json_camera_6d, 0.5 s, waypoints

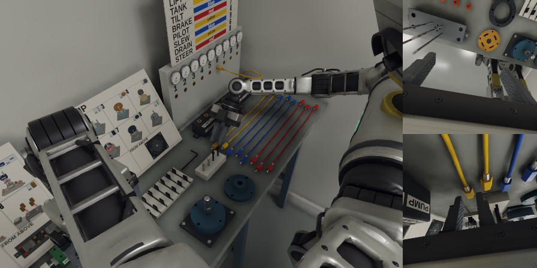R 56 22 1028, -36 92 15, 79 38 -47, 22. L -151 160 457, 4 74 67, 57 -57 60, 110. Base. Camera 735, -4 -74 -67
{"right": {"position": [0.056, 0.022, 1.028], "rotation": [0.494, 0.052, 0.868, 0.792, 0.384, -0.474], "gripper": 0.022}, "left": {"position": [-0.151, 0.160, 0.457], "rotation": [-0.822, -0.356, 0.445, 0.569, -0.566, 0.597], "gripper": 0.110}, "base": [0.000, 0.000, 0.000]}

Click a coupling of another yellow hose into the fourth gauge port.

{"right": {"position": [0.056, 0.031, 1.037], "rotation": [0.494, 0.050, 0.868, 0.792, 0.386, -0.473], "gripper": 0.022}, "left": {"position": [-0.151, 0.160, 0.457], "rotation": [-0.822, -0.357, 0.445, 0.569, -0.566, 0.597], "gripper": 0.110}, "base": [0.000, 0.000, 0.000]}
